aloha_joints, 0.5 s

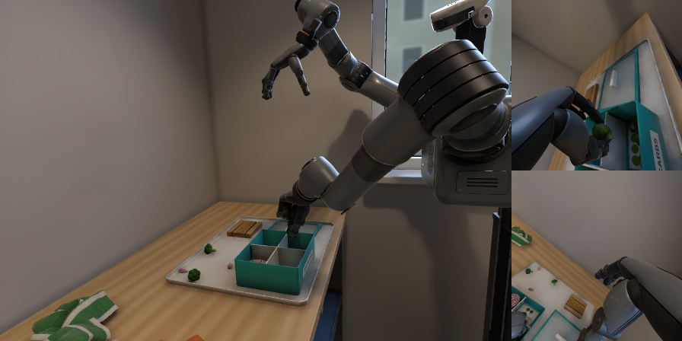R joints 115 42 -58 79 -99 102 -120, 504 51 477, 0 0 -100, 100 0 0, 96, tips 17 -13 122, 29 106 123, 6 107 125, -18 107 121. L joints 91 93 -121 138 15 -16 51, 481 152 106, 31 2 -95, -51 85 -15, 11, tips 16 -26 123, 25 -63 124, 6 -44 64, -14 -42 57. Torso joints 670. Base. Camera 271 928 427, 35 -92 -19, -94 -35 -6
[1.582, 1.630, -2.113, 2.401, 0.268, -0.288, 0.887, 0.12, 0.016, -0.026, 0.123, 0.025, -0.063, 0.124, 0.006, -0.044, 0.064, -0.014, -0.042, 0.057, 2.006, 0.739, -1.016, 1.378, -1.721, 1.783, -2.091, 1.00, 0.017, -0.013, 0.122, 0.029, 0.106, 0.123, 0.006, 0.107, 0.125, -0.018, 0.107, 0.121, 0.670, 0.000, 0.000, 0.000]

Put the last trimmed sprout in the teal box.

[1.237, 1.577, -1.869, 2.284, -0.075, -0.212, 1.013, 0.00, 0.017, -0.035, 0.121, 0.024, -0.056, 0.123, 0.006, -0.044, 0.064, -0.013, -0.042, 0.057, 2.006, 0.738, -1.016, 1.377, -1.721, 1.784, -2.091, 1.00, 0.017, -0.013, 0.122, 0.029, 0.106, 0.124, 0.006, 0.107, 0.125, -0.018, 0.107, 0.121, 0.670, 0.000, 0.000, 0.000]
